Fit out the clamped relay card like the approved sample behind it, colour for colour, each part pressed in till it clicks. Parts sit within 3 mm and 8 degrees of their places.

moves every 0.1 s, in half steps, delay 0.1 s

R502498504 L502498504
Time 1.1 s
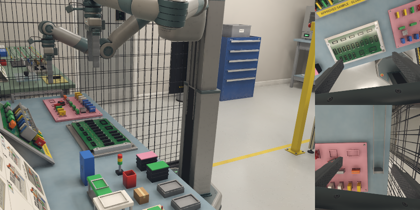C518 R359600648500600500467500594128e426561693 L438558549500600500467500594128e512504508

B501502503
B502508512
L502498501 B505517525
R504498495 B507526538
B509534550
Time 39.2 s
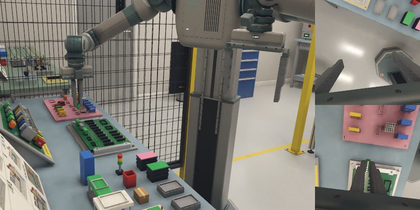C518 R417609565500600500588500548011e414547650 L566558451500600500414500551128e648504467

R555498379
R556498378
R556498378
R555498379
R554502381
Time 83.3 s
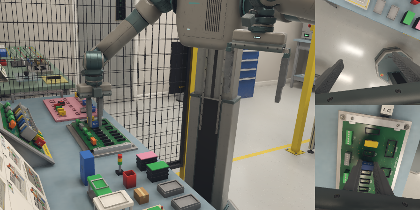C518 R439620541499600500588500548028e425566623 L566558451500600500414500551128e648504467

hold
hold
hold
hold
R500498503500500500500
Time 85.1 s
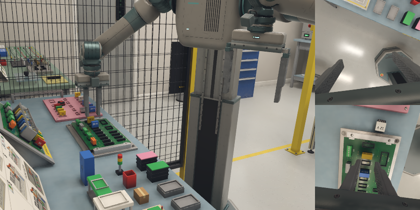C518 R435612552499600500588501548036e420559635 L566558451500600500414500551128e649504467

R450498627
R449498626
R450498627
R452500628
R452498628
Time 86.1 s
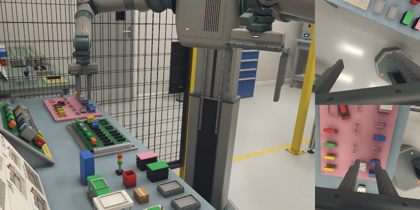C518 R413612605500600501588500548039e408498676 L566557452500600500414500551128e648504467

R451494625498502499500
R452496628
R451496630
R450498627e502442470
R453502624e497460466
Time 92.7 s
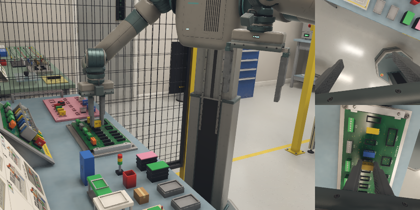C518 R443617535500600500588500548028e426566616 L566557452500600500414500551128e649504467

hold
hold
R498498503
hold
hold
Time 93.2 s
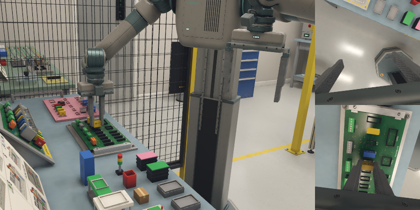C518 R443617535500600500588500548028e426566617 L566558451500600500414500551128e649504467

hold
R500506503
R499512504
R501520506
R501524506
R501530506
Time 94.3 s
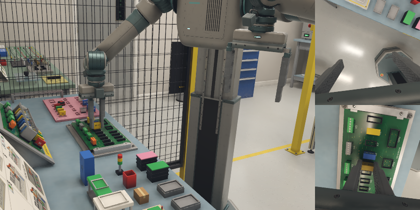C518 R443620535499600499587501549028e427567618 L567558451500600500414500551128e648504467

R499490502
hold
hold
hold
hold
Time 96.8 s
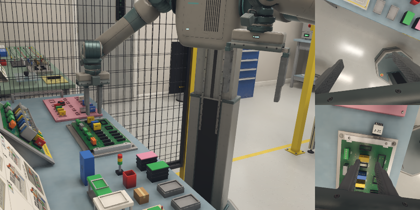C518 R434612558500600500587500549039e419556644 L566557452500600500414500551128e649504467

R459498621
R460498619
R459500621
R458500620
R459498618
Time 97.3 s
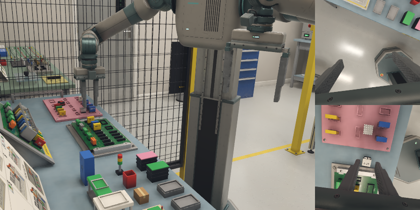C518 R426612581499600500588501548039e415540666 L566557451500600500414500551128e649504467

R461498612
R466496601
R470498592e458292477
R469500594e463302449
R465504600e478332449
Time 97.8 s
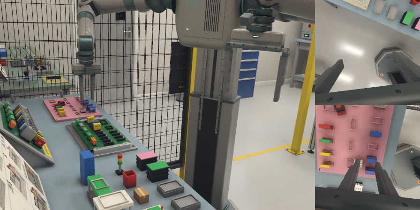C518 R417612605499600500588500548039e408500676 L566557452500600500414500551128e648504467

R468510593
R476516574
R489518546
hold
hold
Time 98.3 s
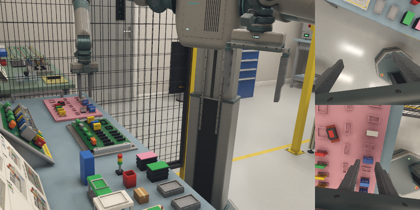C518 R411615622500600500588500548039e406477669 L566557451500600500414500551128e648504467

hold
hold
hold
hold
R503498500
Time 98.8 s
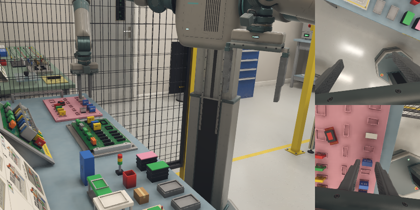C518 R411615623500600500588500548039e406477669 L566557451500600500414500551128e648504467

R506498499
hold
hold
hold
R500516500
R501532498
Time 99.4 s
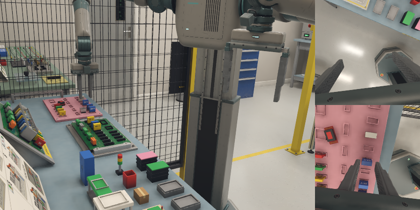C518 R411615622500600500588500548039e406477669 L566557451500600500414500551128e648504467

R501540498
R502534501
R502522501
R502512501
hold
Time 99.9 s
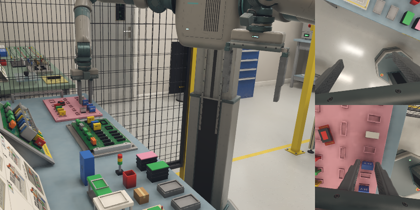C518 R411623622500600500588500548039e406487673 L566557452500600500414500551128e648504467

hold
hold
R502498501498500499461
hold
hold
hold
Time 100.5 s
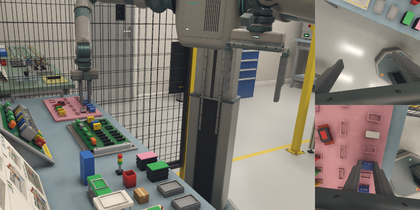C518 R411623622500600500588500548028e406488673 L566557451500600500414500551128e648504467

R503484502
R503458502
R509434484
R520422452
R531434426
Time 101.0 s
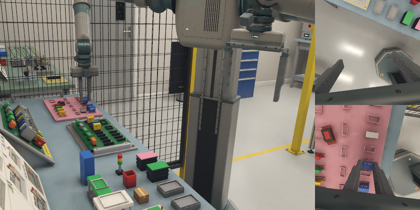C518 R411618621500600499588500548028e406481671 L566557452500600500414500551128e648504467

R536456410
R537478411
R535490414
R532494415499500502500
R534498411
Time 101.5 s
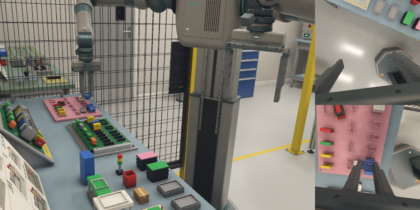C518 R418609604501600500588499548028e407496675 L566558451500600500414500551128e648504467

R538498399
R545500387
R547498376
R549498375
R547496376e512600361
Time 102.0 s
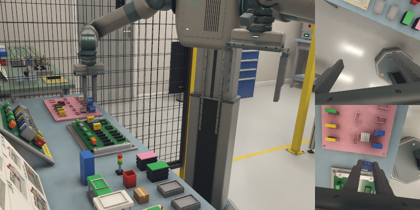C518 R426609581500600500588500548028e415539666 L566557451500600500414500551128e648504467

R548498379e510576359
R548498379
R546498378
R546498378
R546500378
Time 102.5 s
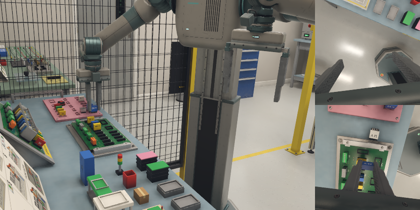C518 R437609554500600500588500548028e419557636 L566557451500600500414500551128e648504467

R547510384
R542522394
R529538429
R516546465
R503536492
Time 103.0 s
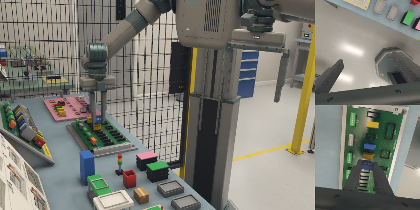C518 R446613529500600501588500548028e428567609 L566558451500600500414500551128e649504467

hold
hold
hold
hold
hold
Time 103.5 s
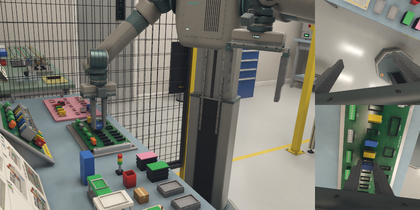C518 R446617528500600500588500548028e428567610 L566557451500600500414500551128e649504467

hold
hold
R498498503
hold
hold
hold
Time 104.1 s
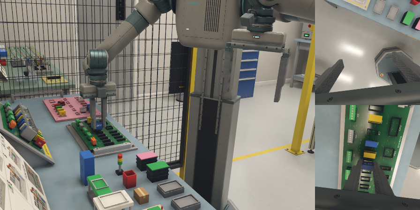C518 R446617528500600500588500548028e428567610 L566558451500600500414500551128e649504467

R502506501
R504512501
R503520502e501500498
R502524504500498500500
R500530507
R501532508
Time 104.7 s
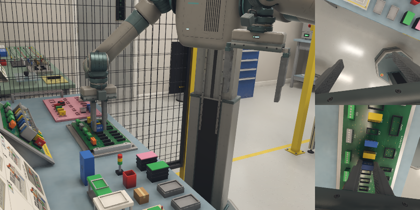C518 R446620528500600500588500548028e429567611 L566558451500600500414500551128e649504467

R501534508
R501530508
R501514506
R500498503
R499494502
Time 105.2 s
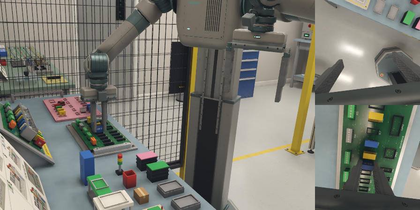C518 R446620528500600499587501549028e429568611 L566558451500600500414500551128e648504467

hold
R499492502
hold
hold
R500498503
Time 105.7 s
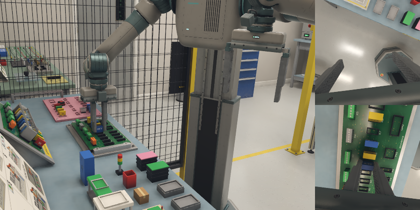C518 R446620528500600500587500549028e429568611 L566558451500600500414500551128e649504467

hold
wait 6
R500498503500500500510
R500498503500500500508
hold
R499482504
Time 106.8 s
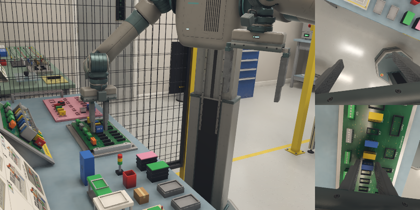C518 R446620528500600500587501549036e429568611 L566558451500600500414500551128e649504467

R497456508
R488446533
R476456571
R464478605508502503500
R456490622517502507500
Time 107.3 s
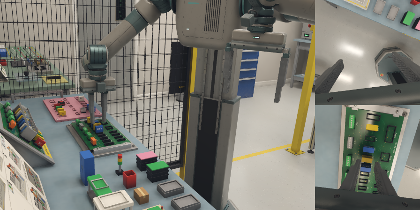C518 R444612535499600500587501549036e426566614 L566558451500600500414500551128e649504467

R453496626526502512500e470468562
R452498628531502515500e471466551
R454506625534502517500e474466543
R458520620536504519500e474466536
R464532597533504516500e480474520
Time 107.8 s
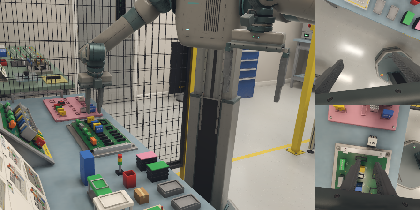C518 R433613565488597522588500547036e418557632 L566558451500600500414500551128e648504467

R475542568526502512500e490488503
R487536535517500507500e500502493
R494522515509500504500e504504491
hold
hold
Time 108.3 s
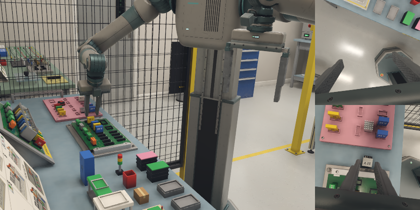C518 R429619573483593534589499546036e417556632 L566557451500600500414500551128e648504467

hold
hold
R502498501
hold
R503498500
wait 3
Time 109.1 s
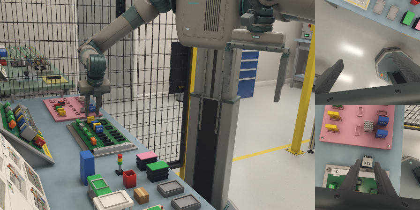C518 R429619573483592534589499546036e417556632 L566558451500600500414500551128e649504467

R500500503
R502504504
R501506506
R500510507
R500510507
R498512506
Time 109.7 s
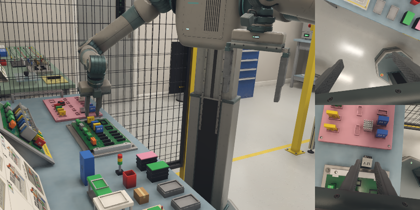C518 R429621574483592534589499546036e418556633 L566558451500600500414500551128e649504467

R498512506
R497512508
R499512509
R500512507
R498512506
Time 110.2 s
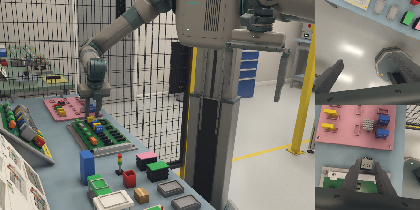C518 R429624575483592534589499546036e418557634 L566558451500600500414500551128e649504467

R498512506499500502500
R498512506
R498512506
R498510506
hold
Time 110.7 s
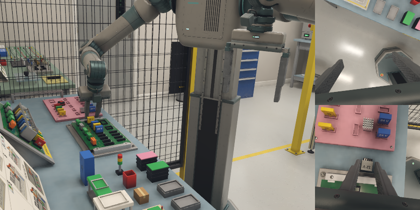C518 R428627576482593534589500546036e419557635 L566558451500600500414500551128e649504467

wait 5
R499500502
hold
hold
hold
R502498501500502500464
R502494501
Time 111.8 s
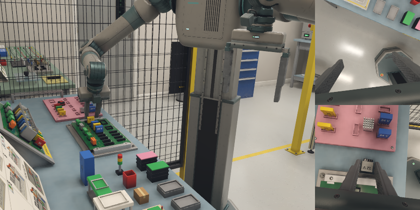C518 R428628576482593534589500546036e419557636 L566558451500600500414500551128e648504467

R502474501498500499500
R497454500492500497500
R488442496481500492500
R479446492470500483500
R467456488464500479500e467430577
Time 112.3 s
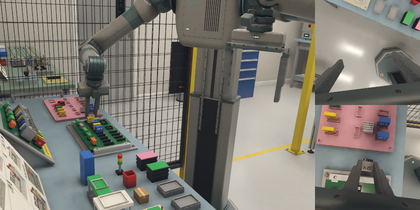C518 R428622576484594530589500546028e417555638 L566558451500600500414500551128e648504467

R457464484459500478500
R452472480459500478500
R450478476458498480500
R449486475458498480500
R446490476456500478500
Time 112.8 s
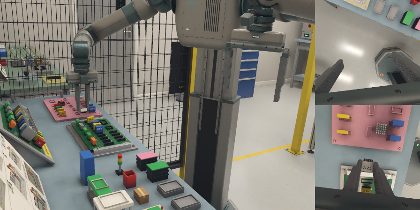C518 R419614572500600502589499546028e411539655 L566557451500600500414500551128e649504467

R444494475456500478500
R444496475456500478500
R446498476458500480500
R446500476458500480500
R443498476458500480500
